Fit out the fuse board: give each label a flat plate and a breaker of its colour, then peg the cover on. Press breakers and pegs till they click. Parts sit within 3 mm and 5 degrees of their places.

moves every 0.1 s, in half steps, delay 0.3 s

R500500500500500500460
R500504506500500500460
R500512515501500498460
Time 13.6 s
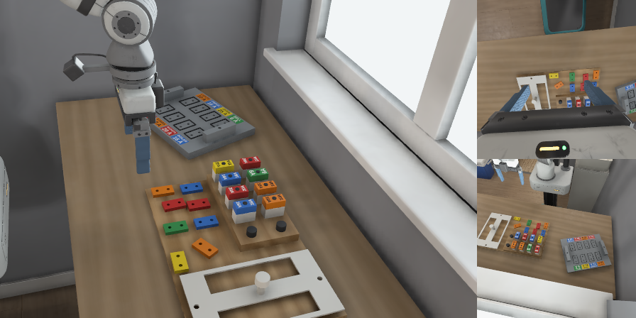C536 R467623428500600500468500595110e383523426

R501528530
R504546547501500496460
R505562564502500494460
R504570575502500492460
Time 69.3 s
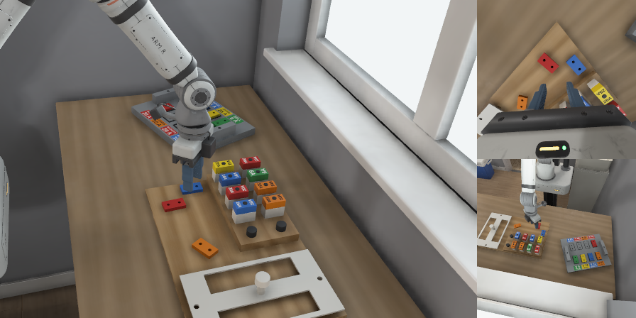C536 R489674470500600501537499593040e432544449

R525510405500528500500
R518518426498522499500
R513526450498514499500
R508530475
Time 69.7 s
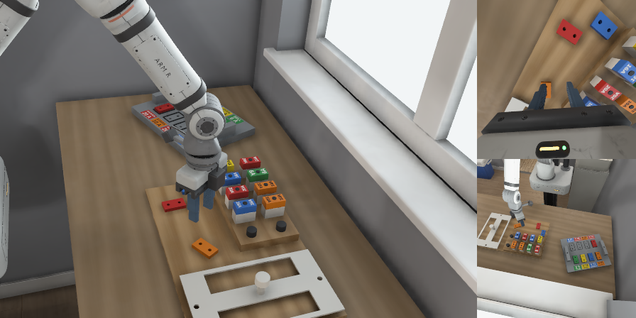C536 R495676448500600501557499582040e436545438

R502528492500502500500
R500518500
hold
R500502500
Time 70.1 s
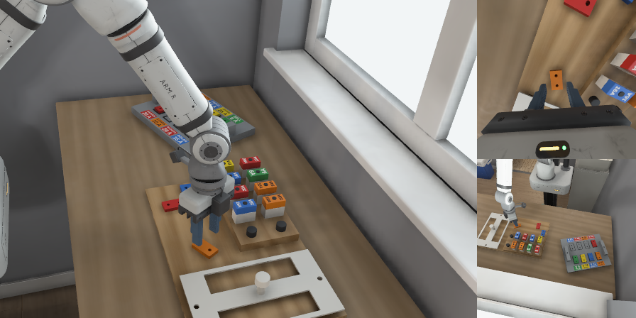C536 R497681439500600500564500577040e440548432

hold
hold
hold
R498510501500502500500
R498522501
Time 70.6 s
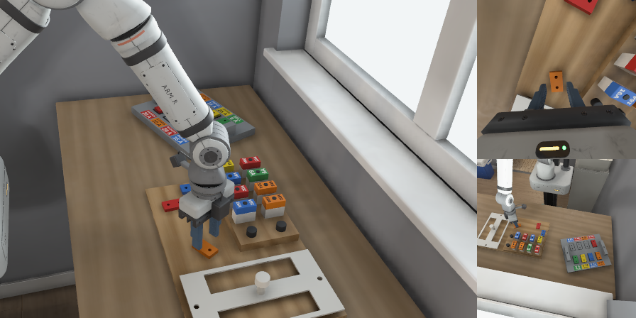C536 R497683439500600500564500577040e442550433

R499528502
R500526500
R498516499
hold
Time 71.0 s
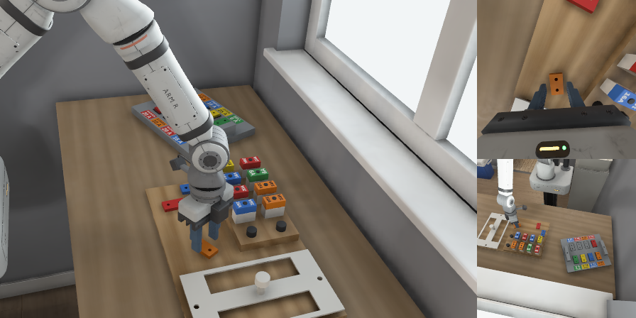C536 R497686439500600500564500576040e443551433

R500500500
R500500500500500500496
hold
hold
hold
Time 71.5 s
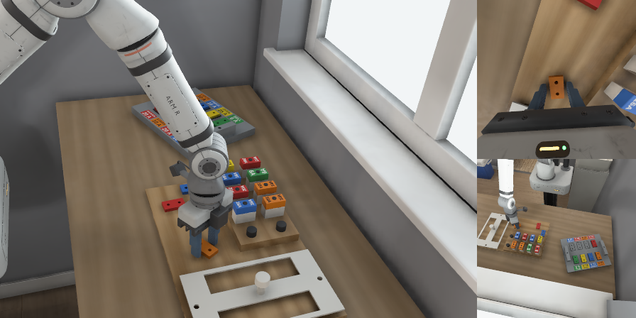C536 R497689439500600500564500576040e445553433

R500500500500500500496
hold
R500498500500500500496
hold
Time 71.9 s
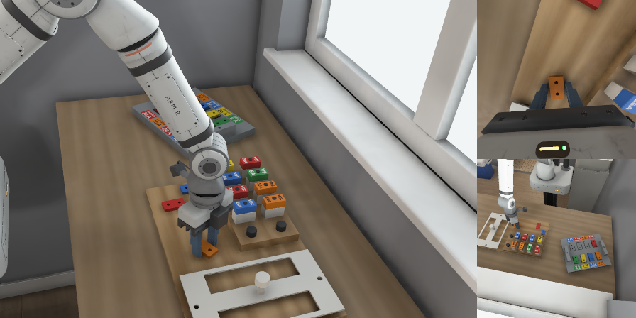C536 R497689439500600500564500576032e445553433

R500500500500500500496
hold
hold
hold
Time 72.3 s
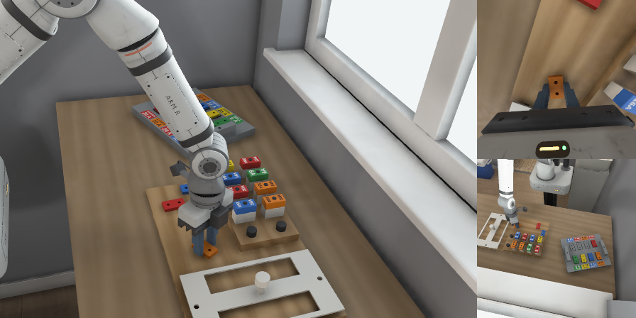C536 R497689439500600500564500576028e445553433

R499488504
R496478511
R492476533500490500500
R488482559500480500500
R482486587500472500500
R477486602500468500500
